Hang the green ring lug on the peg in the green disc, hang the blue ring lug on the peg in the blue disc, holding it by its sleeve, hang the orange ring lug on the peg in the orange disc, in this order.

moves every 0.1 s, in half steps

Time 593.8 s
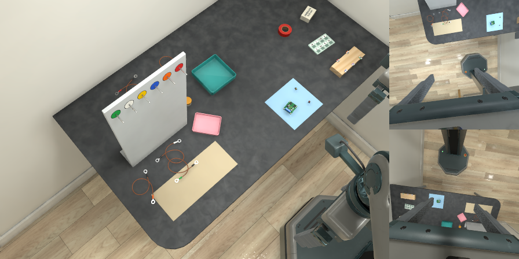C567 R609685345500600500425500433128e666629407 L565669275500600500575500567128e567616191

R504498500 L504498500
B502500503
B505499511
B511499523
B517499536
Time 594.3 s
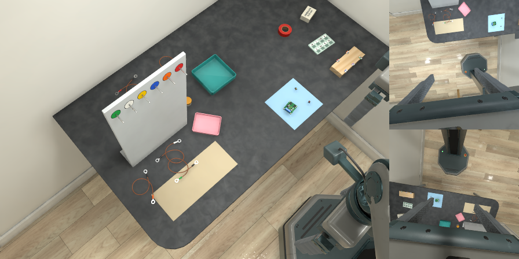C567 R605685343500600500428500430128e661629408 L565669271500600500572500570128e569616189

B523499547
B528498557
B532498565
B535499572
B537499578
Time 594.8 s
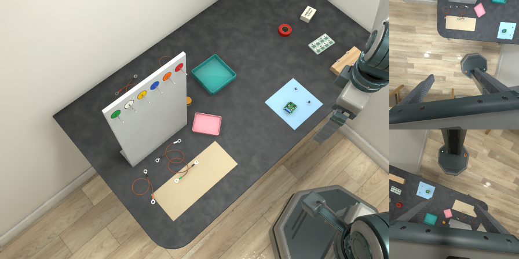C567 R581685333500600500445500416128e625629408 L558669255500600500555500584128e580616176

B539499582
L504498498 B540499583
B540499582
B539499580
B537499577
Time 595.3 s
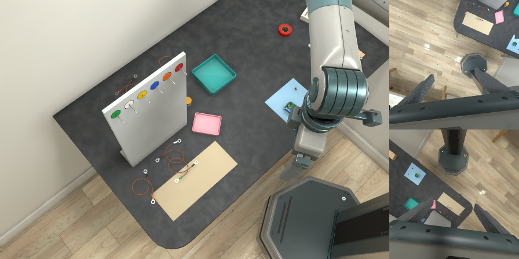C567 R556685312500600500472500404128e576629397 L556669230500600500528500596128e600616161

B534499571
B530499563
B525499554
B520499544
R505498503 B515499532
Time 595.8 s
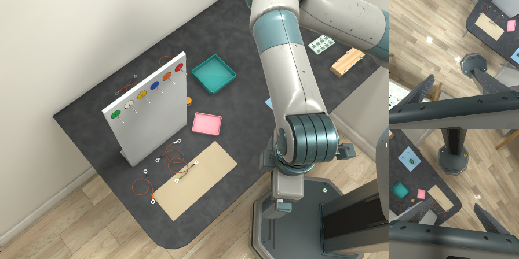C567 R543685294500600500491500400128e544629379 L559669213500600500509500600128e617616153

B510499520
hold
hold
hold
hold
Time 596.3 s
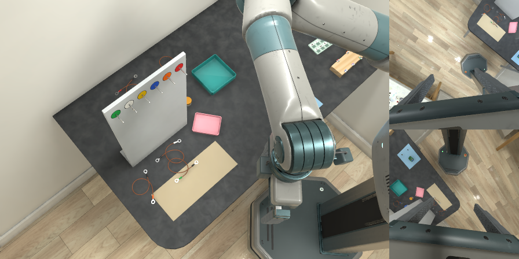C567 R542685292500600500494500400128e539629376 L560669212500600500506500600128e620616153

hold
hold
hold
hold
hold
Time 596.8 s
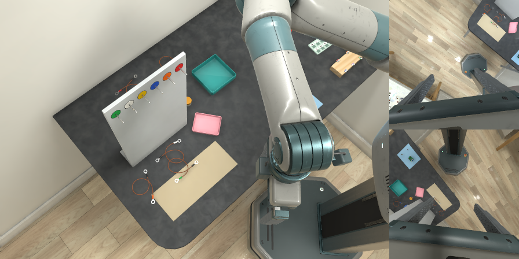C567 R542685292500600500494500400128e539629376 L560669211500600500506500600128e620616153

hold
hold
hold
hold
R502502504 L503502502
R503512502e498516499 L503512502e497514501
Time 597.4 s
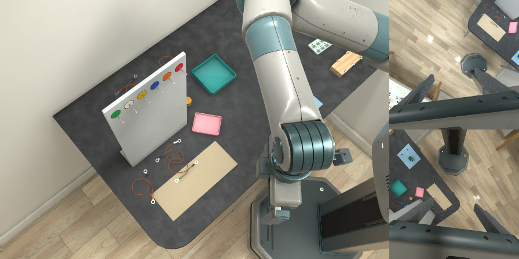C567 R542685292500600500494500400128e539629376 L560669211500600500506500600128e620616153

R503528502e499534497 L503528502e497530501
R503548502e499550497 L502546504e497548501
R503564502e497564498 L502562504e496560500
R502570504e496568500 L502570504e495566497
R502566504e496568500 L503566502e495564497
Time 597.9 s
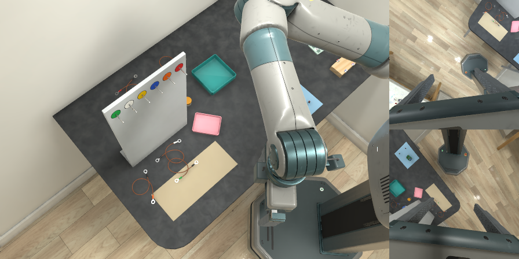C567 R542694292500600500494500400128e539637376 L560678211500600500507500600128e620624153

R502558504e498562499 L503558502e497560498
R503554502e499558497 L503554502e497556501
R503554502e499558497 L503552502e497556501
R503554502e499558497 L503552502e497556501
R502554501e499558497 L503554502e497556501
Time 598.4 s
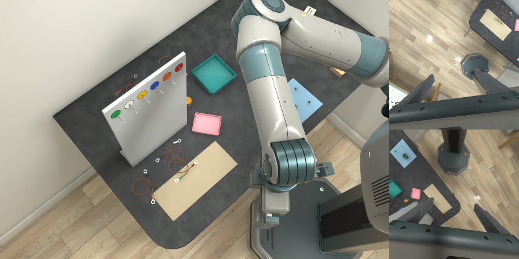C567 R542705292500600500494500400128e539649376 L560689211500600500507500600128e620636152

R502554501e499558497 L502554504e497556501
R502556501e499560497 L502556504e497558501
R502552504e501558498 L502552504e498556503
R502542504e501552498 L503540502e500550504
L503524502
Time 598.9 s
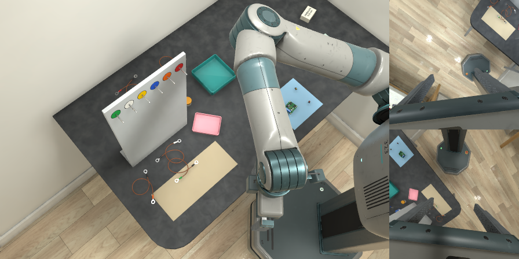C567 R542716292500600500494500400128e539659376 L560700211500600500506500600128e620646153

R503510502
hold
hold
hold
hold
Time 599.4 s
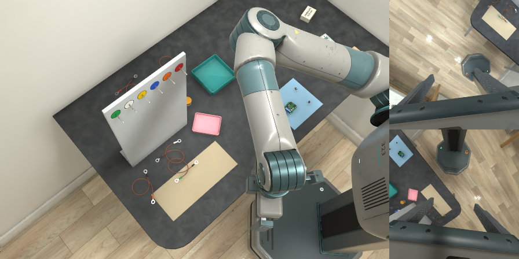C567 R542717292500600500493500400128e539661376 L560701211500600500506500600128e620648153

R489512514500514500460
R476526525501528498460
R457550537502548497460
R445570544504560498460
R441588544504570498460
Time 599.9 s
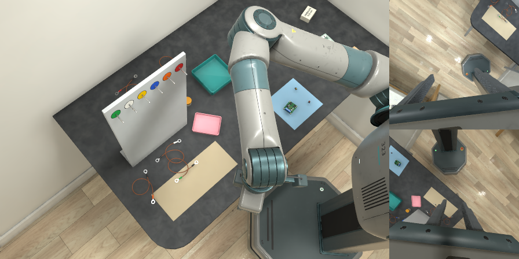C567 R535725297502600501470502405034e538665380 L560701211500600500506500600128e620648153

R442598542504574498467
R444602538503574499500
R447606538504574500500e491550527
R448606539503574502500e492550525
R450606540503576502500e492550521
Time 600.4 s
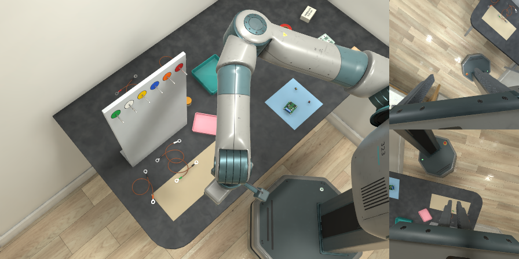C567 R524745304504600503428504430015e536674385 L560702211500600500506500600128e620649153

R449604542503576502500e493552524
R447604545503576502500e494552522
R449604546503574502500
R448604548503574502500
R448602551503574502500
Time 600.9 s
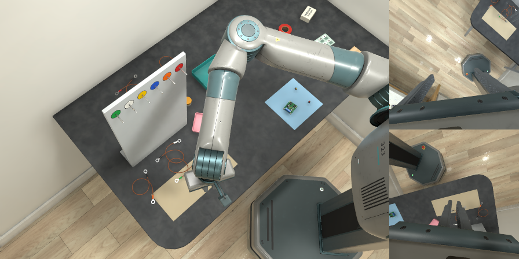C567 R514765312505600503404505474015e535684390 L560702211500600500506500600128e620649153

R447600552505576503500
R449600553505576503500
R449600553505576503500
R448600555505574503500
R448600555505574503500
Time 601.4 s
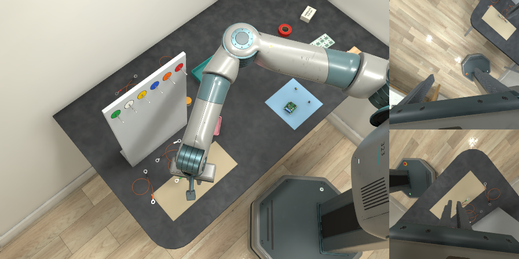C567 R504785321506600504403505523015e535695394 L560701211500600500506500600128e620649153

R451602554504574505500
R453602554504576505500
R458604550504576505500
R461600544504574505500e502560497
R472590535504566505500e501554491
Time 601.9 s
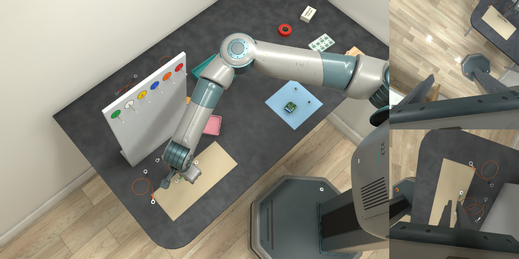C567 R495804331506600504426502567015e535707395 L560701211500600500506500600128e620649153

R480576525502554504500e500544488
R489556514502536504500
R495538509
R500522504
hold
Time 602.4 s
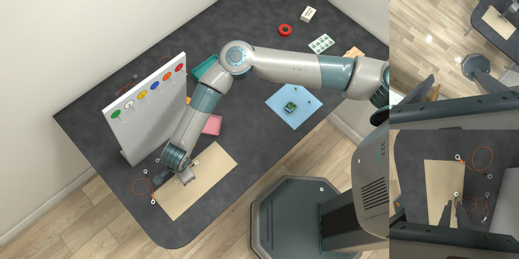C567 R493814333505600505441500581015e535713394 L560702211500600500507500600128e620649153

hold
R501500503500500500500
R502498501
hold
R502498501
R501506503500502500500
R500516507
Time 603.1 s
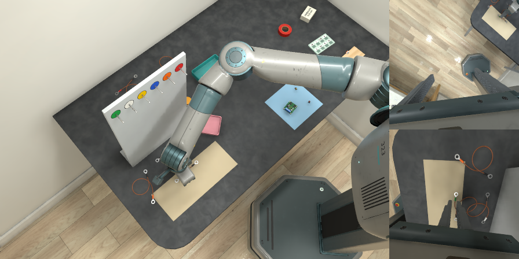C567 R493815333506600505441500581015e535714393 L560702211500600500506500600128e620649153

R500526507498502499500
R500530507
R500530504
R501528503
R502526501
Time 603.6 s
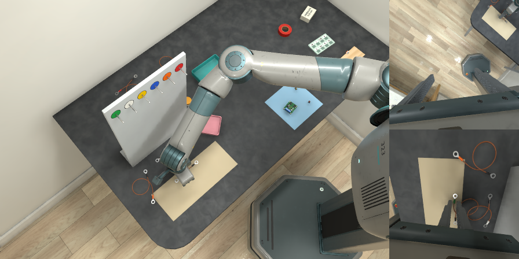C567 R492821334506600504442500581015e536718393 L560702211500600500506500600128e620649153

R502520501
hold
hold
hold
R502504501500500500485
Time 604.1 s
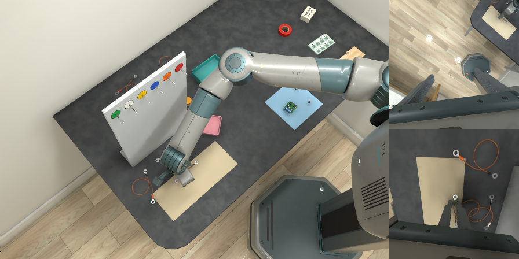C567 R492822334506600504442500581015e536719392 L560701211500600500507500600128e620649153

hold
R504502500
hold
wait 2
R508486495
R513468489499502502500
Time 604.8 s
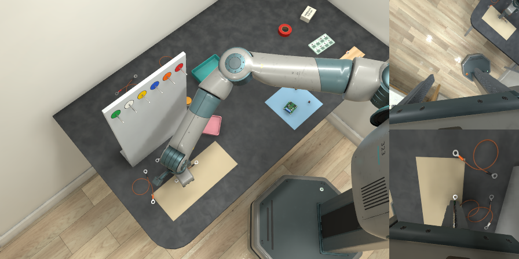C567 R492822334506600504442500581005e536719392 L560702211500600500506500600128e620649153

R520438479502514504500
R526412473505526508500
R525394471510542511500
R521386473514554516500
R512382477515562521500
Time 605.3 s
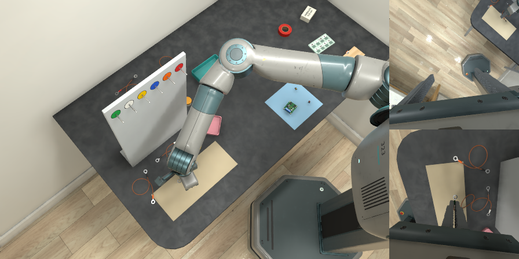C567 R496807329502600507457494590005e535709393 L560701211500600500506500600128e620649153

R506380483518564525500
R499378486517564529500e492408460
R495376490520564533500e495406455
R488374493519562537500e497404447
R483374494519558542500e500406442
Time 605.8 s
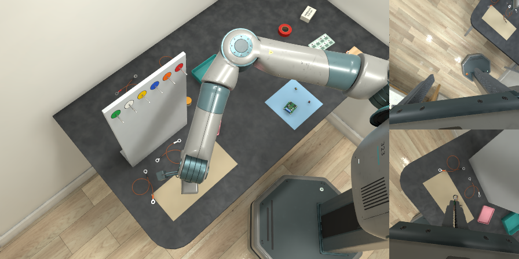C567 R495784326488597521501479598005e533691387 L560702211500600500506500600128e620649153

R477374495519554546500
R472374500519550549500
R468372502522546553500
R466372503522544556500
R460372504523540558500
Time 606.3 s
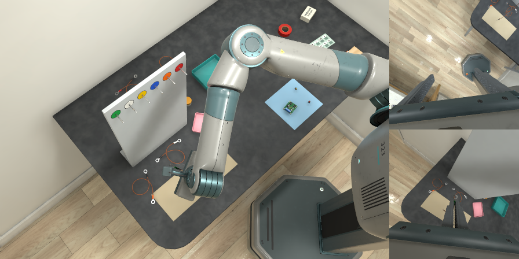C567 R490761325469586540540474588005e535674375 L560701211500600500506500600128e620649153

R455370505524534561500
R451370508524528564500
R448370508526524565500e523442416
R443374510528520566500e523450416
R436376513530516567500
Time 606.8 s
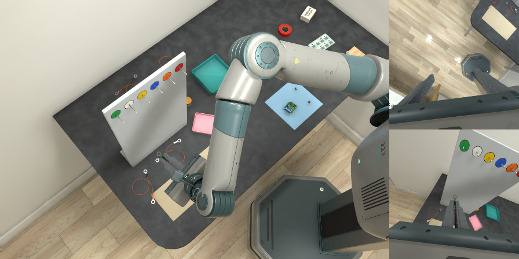C567 R480737326448560560565483574005e539661360 L560702211500600500506500600128e620648153

R429382520531512568500
R425392527532508566500
R431414533530506558500
R439438535527502549500
R455462531518500532500
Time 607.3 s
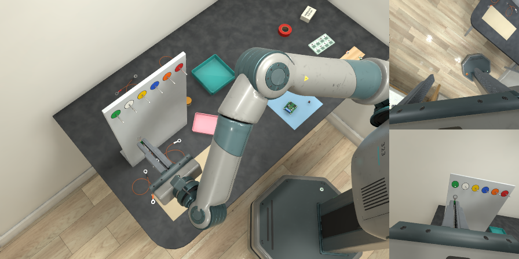C567 R466718331435523573574497567005e541659349 L560702211500600500506500600128e620648153

R470480526
hold
R497496510501500503500
hold
R502500504
